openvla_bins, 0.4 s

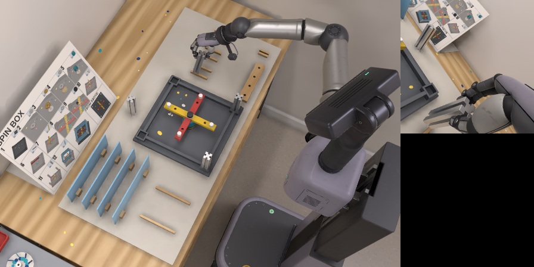R 1 -275 1719, -21 47 86, -96 -26 -9, 18, tips 13 22 105, 20 53 106, 6 53 105, -9 36 47. Base. Camera 1608, 6 -41 -91

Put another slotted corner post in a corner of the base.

90 144 128 117 132 165 11 128 128 128 128 128 128 128 128 128 128 128 128 128 128 128
